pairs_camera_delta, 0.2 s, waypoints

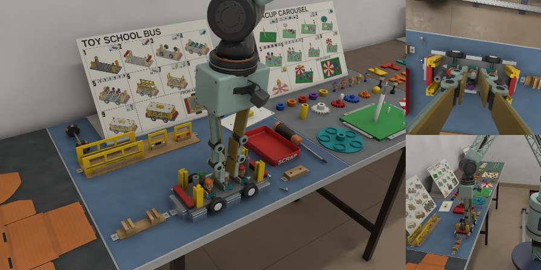R 51 73 802, -2 84 54, -85 27 -46, 24. Base. Camera 579, 2 -84 -54

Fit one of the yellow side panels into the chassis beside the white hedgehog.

position x=+0 y=-19 z=-12 grip=+11 | base forward=+0 left=+0 turn_left=+0.0
